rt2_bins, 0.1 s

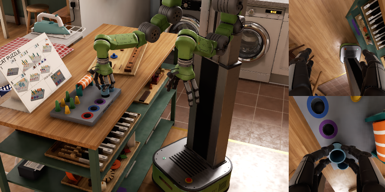R 552 -160 80, 0 0 -100, 23 -97 0, 15, tips 20 -14 145, 18 18 145, -18 20 146, -18 -19 145. L 424 310 226, 0 0 -100, 0 -100 0, 126, tips 18 74 147, 18 -74 147, -18 -74 147, -18 74 147. Base. Camera 1307 1260 1016, -49 -69 -53, -82 58 1

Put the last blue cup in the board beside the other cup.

0 128 128 126 126 129 128 254 128 128 128 128 128 128 128 128 128 128 128 128 128 128 128 128 128 128 0 128 128 128 128 128 128 128 128 128 128 128 128 128 128 128
